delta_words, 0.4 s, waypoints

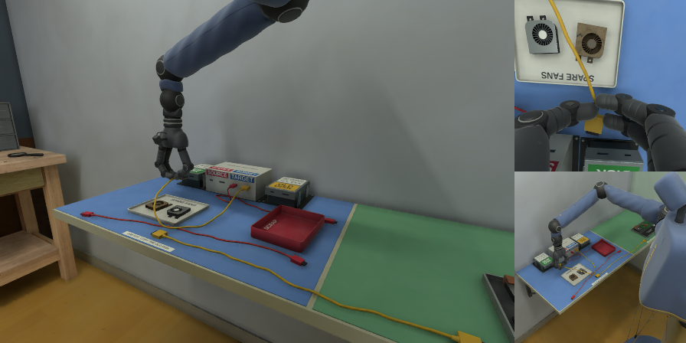R -284 263 865, -3 100 -3, -89 -1 46, 1, tips 0 -15 159, 15 2 159, -15 15 161. Base. Camera 332, 0 26 97, 100 -2 0

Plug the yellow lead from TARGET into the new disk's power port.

R left 1 down 19 away 41 ccw 2 close 1t500511494i500494496m500489495
